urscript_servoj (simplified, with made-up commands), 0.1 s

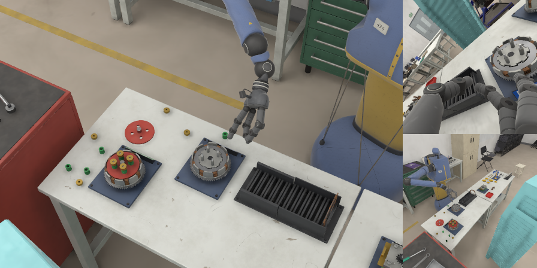R joints 101 56 -110 125 -22 -34 -111, 833 -130 169, 77 42 -48, 0 -75 -66, 46, tips 0 -6 174, 15 103 172, -15 23 178. Torso joints 588. Base. Camera 1785 641 1749, -42 -45 -79, -71 71 -3
servoj([1.7571, 0.9778, -1.9128, 2.1822, -0.3913, -0.5985, -1.9385])
rq_move(178)
set_thumb([0.000, -0.006, 0.174])
set_index([0.015, 0.103, 0.172])
set_middle([-0.015, 0.023, 0.178])
set_torso([0.588])
set_base([0.000, 0.000, 0.0000])

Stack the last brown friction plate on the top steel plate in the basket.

servoj([1.8058, 0.8573, -1.8802, 2.1837, -0.6252, -0.6496, -1.5185])
set_thumb([0.000, -0.005, 0.174])
set_middle([-0.015, 0.022, 0.178])
